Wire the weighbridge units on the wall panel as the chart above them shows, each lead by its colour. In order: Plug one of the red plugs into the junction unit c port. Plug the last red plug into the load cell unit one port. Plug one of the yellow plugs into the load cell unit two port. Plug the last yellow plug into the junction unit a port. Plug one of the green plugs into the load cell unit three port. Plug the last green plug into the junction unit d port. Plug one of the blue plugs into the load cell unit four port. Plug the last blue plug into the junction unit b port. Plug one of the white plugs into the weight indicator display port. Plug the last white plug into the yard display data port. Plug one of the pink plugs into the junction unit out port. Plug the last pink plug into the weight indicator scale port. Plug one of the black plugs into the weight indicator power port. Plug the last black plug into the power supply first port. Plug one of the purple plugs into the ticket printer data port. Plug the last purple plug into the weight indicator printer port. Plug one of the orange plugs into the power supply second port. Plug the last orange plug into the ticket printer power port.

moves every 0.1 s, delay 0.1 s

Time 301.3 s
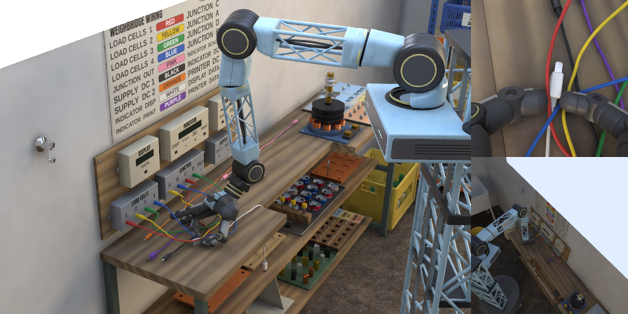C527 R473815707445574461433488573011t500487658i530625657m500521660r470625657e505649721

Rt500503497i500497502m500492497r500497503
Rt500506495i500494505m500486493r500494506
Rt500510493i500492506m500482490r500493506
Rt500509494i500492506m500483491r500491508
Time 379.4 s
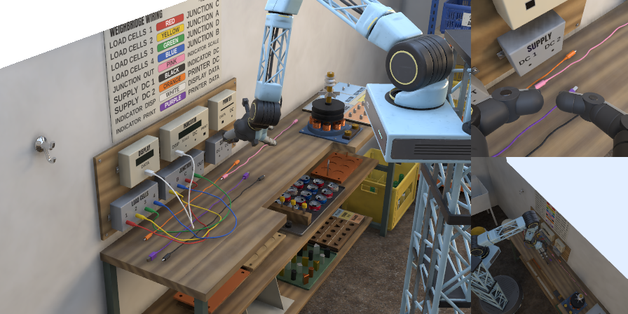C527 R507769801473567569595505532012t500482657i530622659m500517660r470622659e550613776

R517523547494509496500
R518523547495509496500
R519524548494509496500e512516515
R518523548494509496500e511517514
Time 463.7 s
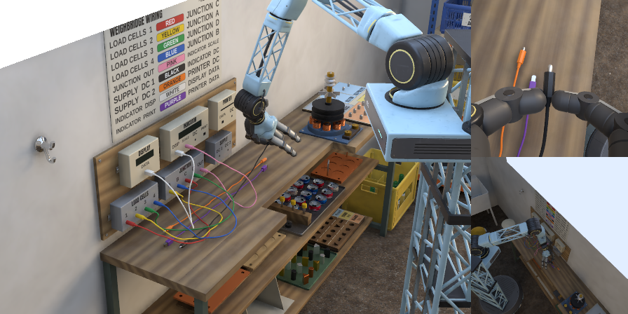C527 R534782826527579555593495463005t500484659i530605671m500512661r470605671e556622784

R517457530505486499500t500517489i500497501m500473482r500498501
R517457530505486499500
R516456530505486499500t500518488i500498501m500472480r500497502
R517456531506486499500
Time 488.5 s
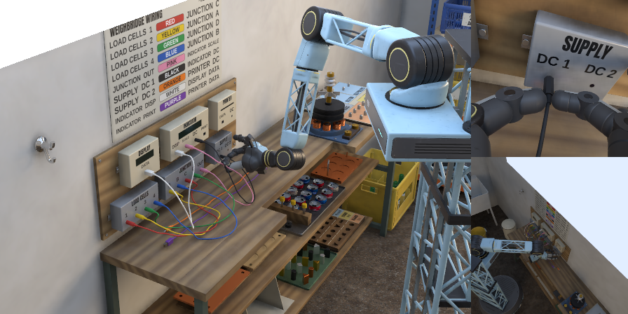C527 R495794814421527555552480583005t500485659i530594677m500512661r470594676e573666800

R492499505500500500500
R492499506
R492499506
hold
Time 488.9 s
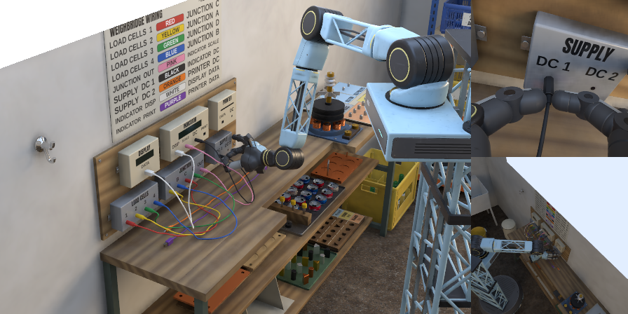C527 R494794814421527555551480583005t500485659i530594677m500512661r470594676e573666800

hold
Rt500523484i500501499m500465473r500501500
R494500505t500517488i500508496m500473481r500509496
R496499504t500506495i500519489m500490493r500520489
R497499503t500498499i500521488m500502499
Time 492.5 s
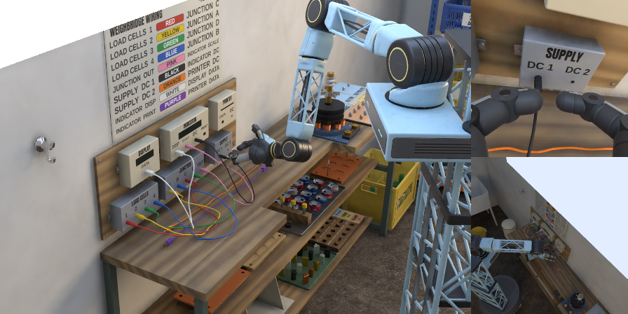C527 R504784811428531562561483578013t500481657i530625657m500517660r470625657e578656802

R523499510492518497500t500499500
R523499509491518497500m500501500
R523499509491517497500
R524499510492517497500t500499500
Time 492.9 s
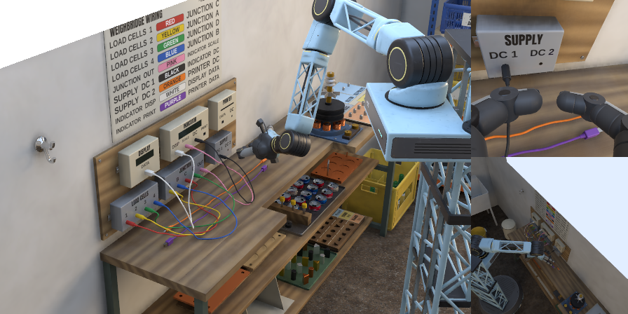C527 R514784815446542573577489563014t500480657i530625657m500518660r470625657e583652804

R523499510492518496500
R522500510491518496500m500501500
R521502510491518497500
R519505509492517497500t500499500e511498503
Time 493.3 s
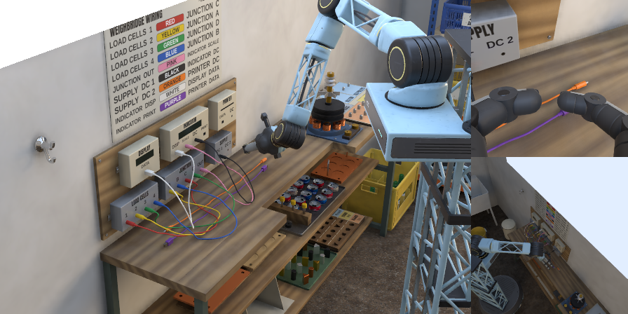C527 R524784819467553578590492544016t500480657i530625657m500519660r470625657e588648805

R518509509492517496500
R516513508491517496500
R513517507491518497500
R512520506492518497500t500498501m500501500
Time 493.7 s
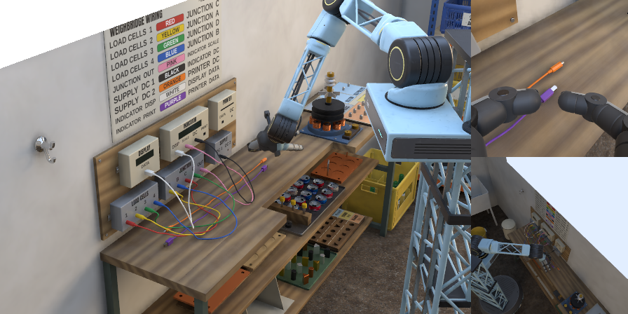C527 R532787823488563577597492522017t500479657i530625657m500519660r470625657e592648806

R509524506492517497500
R507526507492516497500
R501528509494512497500
R495528510496507498500
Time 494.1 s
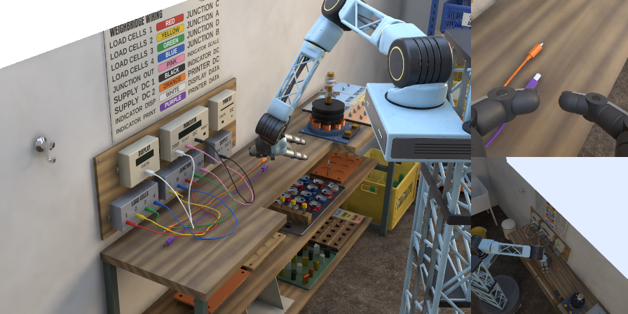C527 R536797826508571569599490499019t500478658i530625657m500520660r470625657e591654807

R491526510498503499500e494523498
R492520509e496520498
R496512505e499513499
R498503502
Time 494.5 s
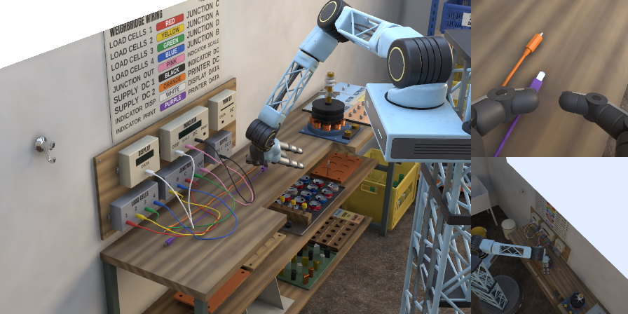C527 R534807829515574566599487492020t500477658i530625657m500520660r470625657e588664806

hold
hold
hold
R499500499500503500500
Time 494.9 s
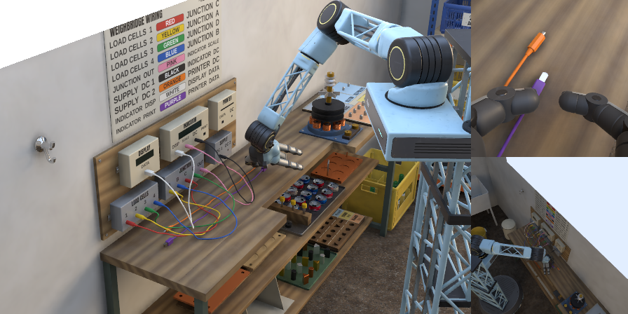C527 R533808830514574566599488493020t500477658i530625657m500520660r470625657e588664806

R498501499500507500500
R496501498500511500500
R495501498500514500500
R494501498500516500500
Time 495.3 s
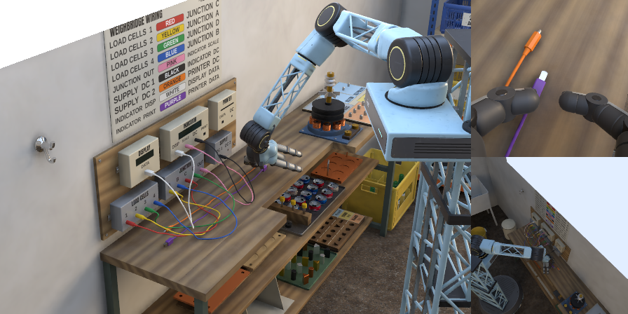C527 R532809830521574564598488482020t500477658i530625657m500520660r470625657e586666805

R495501497500517500500
R495501497500516500500
R496501498500514500500
R497501499500511500500
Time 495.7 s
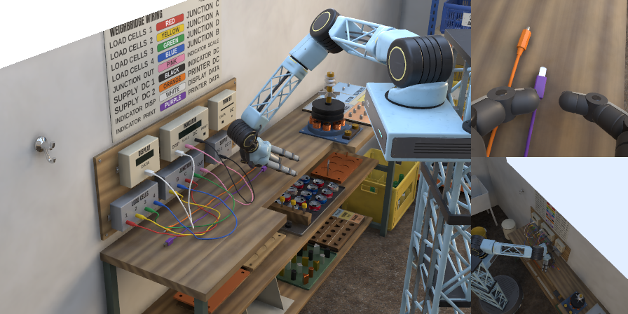C527 R531809828535574557591488460020t500477658i530625657m500520660r470625657e582671803

R498501499500508500500
R499500500501505500500
hold
R500500500500500500500
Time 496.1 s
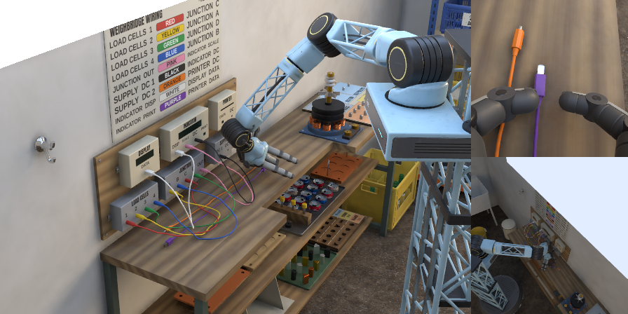C527 R530810828540574554586488451020t500477658i530625657m500520660r470625657e580674802

hold
hold
R498504503e499506499
R496508505e498510498
R496510505e496511497
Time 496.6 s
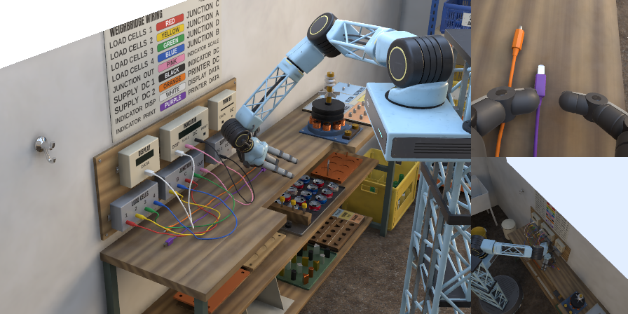C527 R530810828540574554587488451020t500477658i530625657m500520660r470625657e580675802

R497509503e498509498
R498508502
R500508500
R500505499
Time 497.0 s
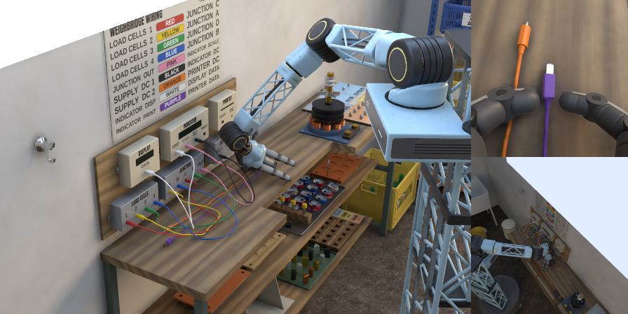C527 R529814830540574554587488451020t500477658i530625657m500520660r470625657e579679801

hold
hold
R501502499
hold
hold
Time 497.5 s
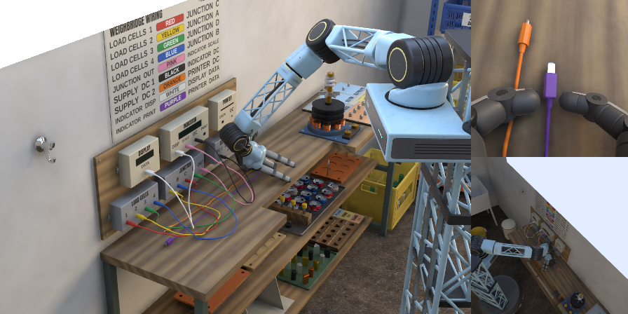C527 R528814830540574554587489451019t500478657i530625657m500520660r470625657e579679801

Rt500503501m500496500
Rt500505501m500495500
Rm500495500
R501502499t500504500m500495500
Rt500504500m500495500
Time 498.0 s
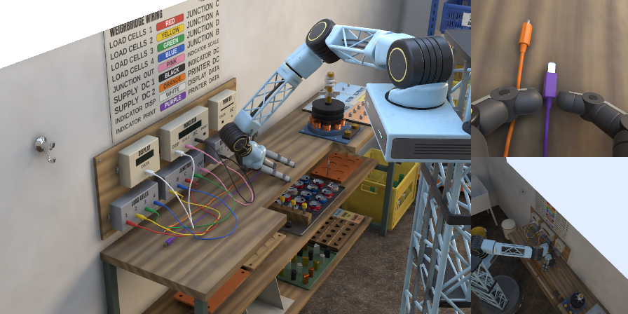C527 R528814830540574554587489451012t500481658i530625657m500516660r470625657e579679801

Rm500499500
Rt500502499i500499501m500496498
Rt500506496i500494505m500488493r500496503
Rt500510494i500493506m500481489r500493506
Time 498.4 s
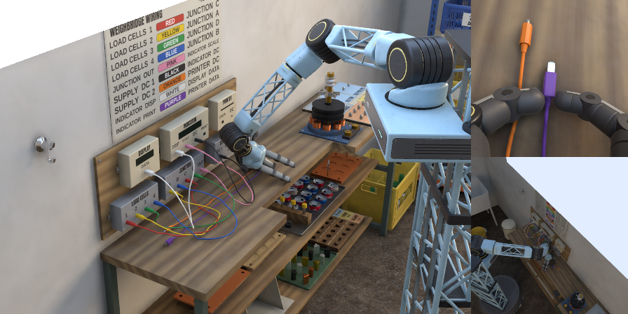C527 R528814830540574554587489451008t500483658i530625657m500514661r470625657e579679801

Rt500511493i500493506m500481489r500493506
R501501499500500499500t500512494i500492506r500492506
Rt500512493i500492506r500492506
Ri500492506m500482489r500492506
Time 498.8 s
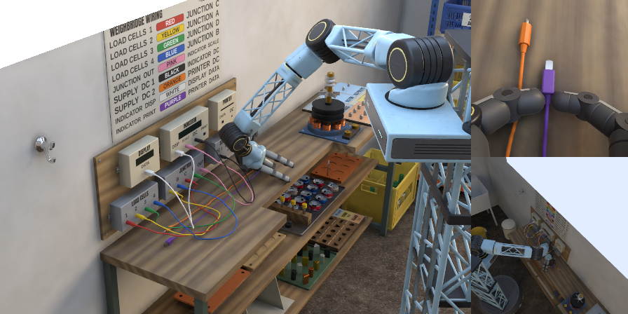C527 R528814830540574554587488451006t500483658i530617664m500512660r470620661e579679800

Rt500513493i500492505m500481489r500492506
Ri500492505
hold
Ri500494504r500492506
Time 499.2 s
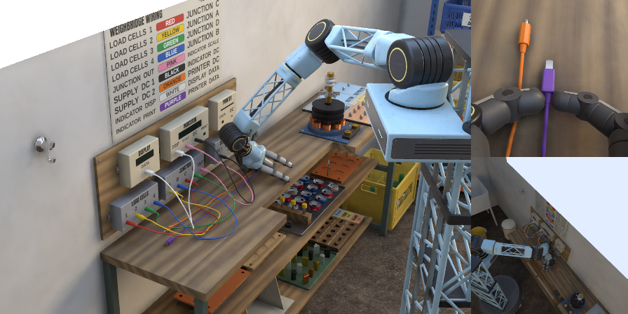C527 R529814830541574553586487451005t500483658i530606671m500512660r470617663e578679800

hold
hold
Rt500513492i500500499m500480488
Rt500515491i500502499m500477485r500492506
